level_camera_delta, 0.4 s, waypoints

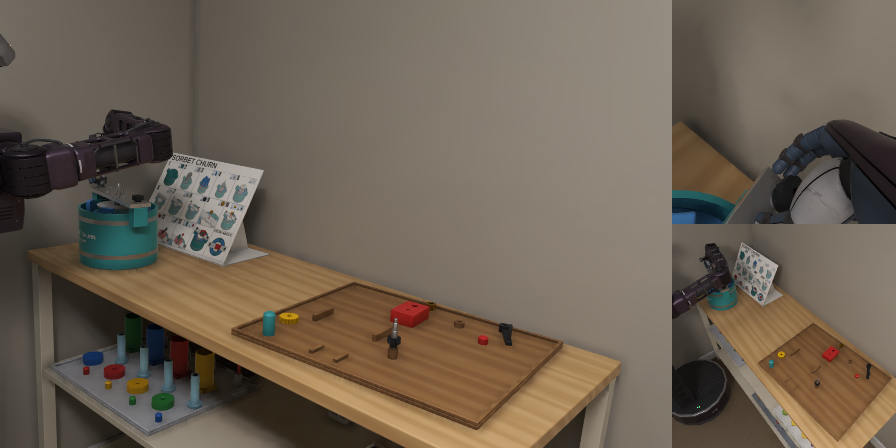R -661 338 1823, 0 100 0, -76 0 65, 35, tips 14 16 104, 20 63 105, 6 65 105, -8 34 55, -18 33 50. Base. Camera 547, 2 22 97, 100 -7 0

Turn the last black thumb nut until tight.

R512500536500502499499t499500500i500500500m499498500r500500500l500500500 B500500500
